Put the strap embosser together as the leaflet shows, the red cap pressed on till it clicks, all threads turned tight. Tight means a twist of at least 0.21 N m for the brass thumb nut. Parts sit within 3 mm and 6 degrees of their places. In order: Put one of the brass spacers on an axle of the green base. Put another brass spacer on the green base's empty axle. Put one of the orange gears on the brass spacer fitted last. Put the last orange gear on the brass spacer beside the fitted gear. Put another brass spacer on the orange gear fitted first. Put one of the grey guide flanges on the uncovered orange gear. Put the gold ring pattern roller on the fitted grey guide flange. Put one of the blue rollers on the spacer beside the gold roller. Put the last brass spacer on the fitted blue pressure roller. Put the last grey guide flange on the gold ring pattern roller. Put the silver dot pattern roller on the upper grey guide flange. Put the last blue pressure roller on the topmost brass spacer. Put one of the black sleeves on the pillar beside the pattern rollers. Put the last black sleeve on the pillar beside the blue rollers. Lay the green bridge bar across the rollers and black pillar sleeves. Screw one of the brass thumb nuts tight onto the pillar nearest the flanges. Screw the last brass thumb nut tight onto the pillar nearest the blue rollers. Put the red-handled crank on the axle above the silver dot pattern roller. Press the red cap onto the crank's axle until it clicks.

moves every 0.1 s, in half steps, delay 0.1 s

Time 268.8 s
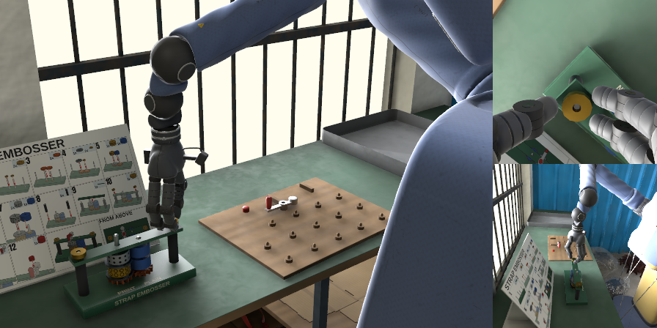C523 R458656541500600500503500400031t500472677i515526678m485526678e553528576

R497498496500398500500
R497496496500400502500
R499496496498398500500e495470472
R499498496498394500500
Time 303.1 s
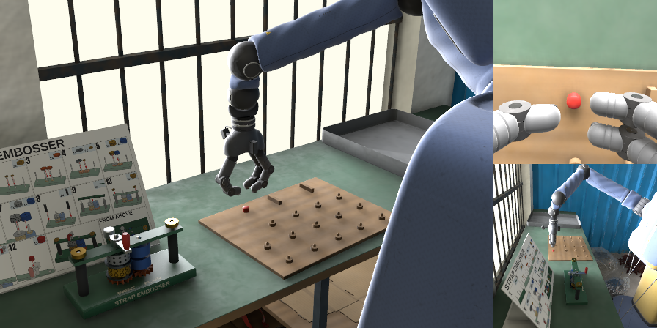C523 R498675607500600500580500560024t500476659i515522660m485523660e599547607

R501552496
R499550496
R499540496
R501528496
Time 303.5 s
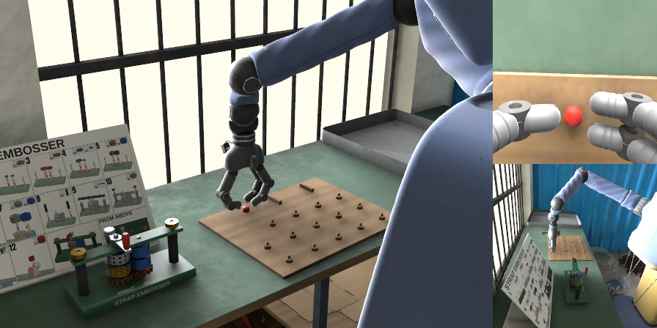C523 R498686607500600500580500560024t500476659i515522660m485523660e597554609

R499512496
hold
Ri500501501m500500501
hold
Rt500504501i500497501m500496501
R502502498i500496501
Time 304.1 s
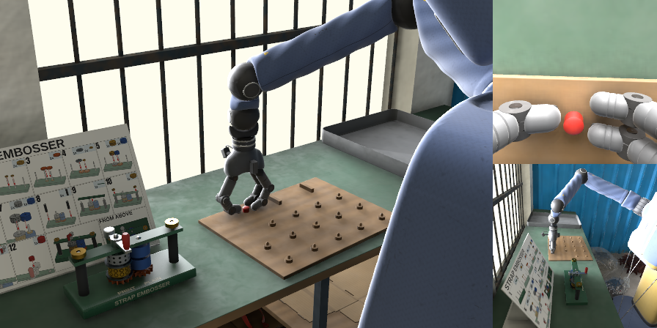C523 R498687607500600500580500560024t500476658i515522659m485523659e596555609

R502500498t500504501m500495501
Rt500503500i500495500m500495500
Rt500503500i500495500m500495500
Rt500503500i500495500m500495500
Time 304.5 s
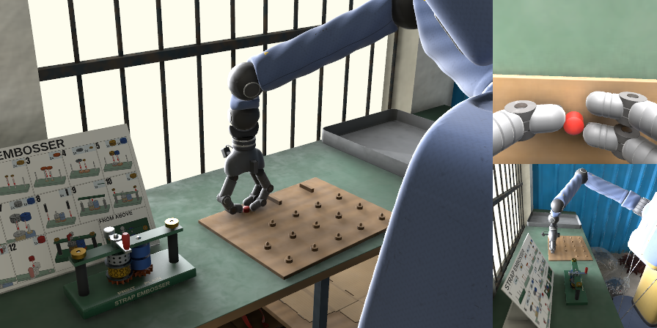C523 R498687607500600500580500560013t500481658i515516660m485517660e597555609

Rt500498500i500496500m500501500
Ri500495500m500501500
Ri500495500
hold
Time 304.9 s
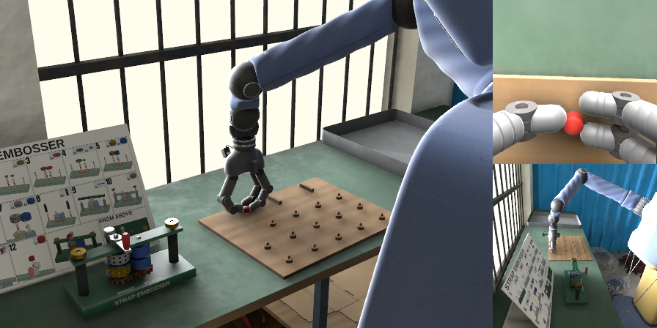C523 R498687607500600500580500560011t500480658i515512659m485516660e597555609

Ri500496501
Rt500502500i500501500m500499500
Rt500503500i500501500
hold
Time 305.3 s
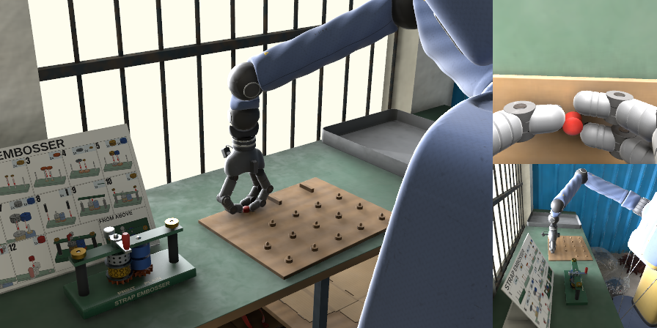C523 R498687607500600500580500559009t500480658i515508659m485516660e597555609

hold
hold
hold
R499494496
R499486496
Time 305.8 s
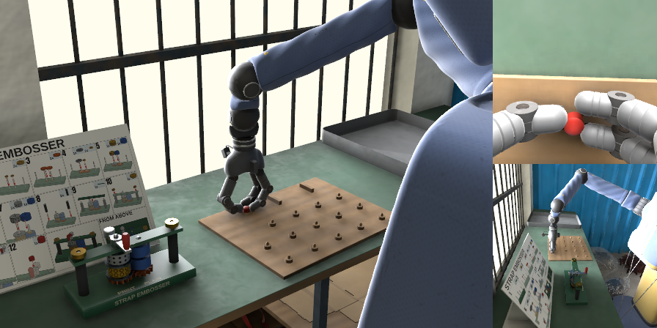C523 R498687607500600500580500560009t500482658i515509659m485516660e597555609

R500478498m500497499
R499470496
R497450492
R489432484500502500500i500499500e498464486
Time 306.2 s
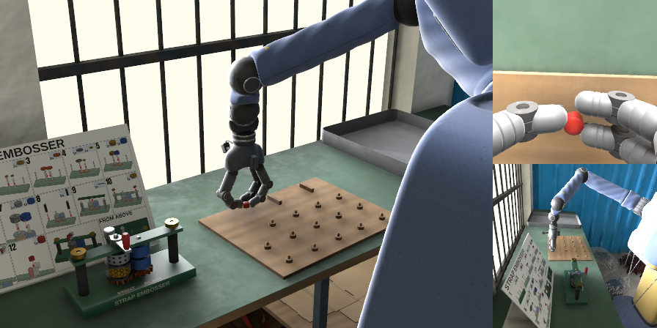C523 R497679606500600500580500559008t500482658i515509659m485516660e598551608

R468422459500506500500e478458479
R448424434500508500500e455464475
R432442414500510498500e434476473
R425462406500512498500e422488471
